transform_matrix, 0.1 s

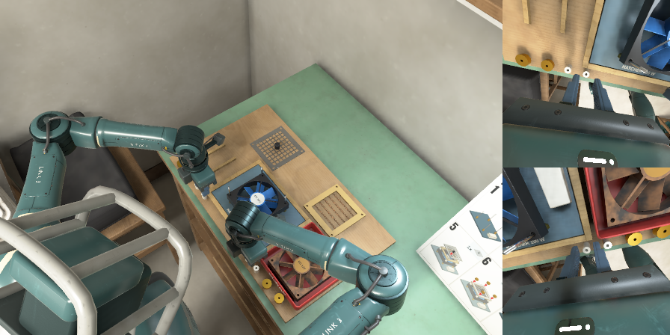R 355 -40 839, 0 0 -100, -43 -91 0, 26. L 448 159 871, 1 0 -100, -42 -91 -1, 26. Base. Camera 39 -272 1854, 45 30 -84, 51 -86 -3
right matrix: 0.905 -0.425 0.000 0.355 -0.425 -0.905 -0.002 -0.040 0.001 0.002 -1.000 0.839; gripper: 0.026
left matrix: 0.908 -0.418 0.011 0.448 -0.418 -0.908 0.000 0.159 0.010 -0.005 -1.000 0.871; gripper: 0.026
base: 0.000 0.000 0.000

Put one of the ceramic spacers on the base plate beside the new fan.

right matrix: 0.905 -0.426 0.001 0.355 -0.426 -0.905 -0.001 -0.040 0.002 0.000 -1.000 0.831
left matrix: 0.908 -0.418 0.012 0.448 -0.418 -0.908 0.000 0.159 0.010 -0.005 -1.000 0.871
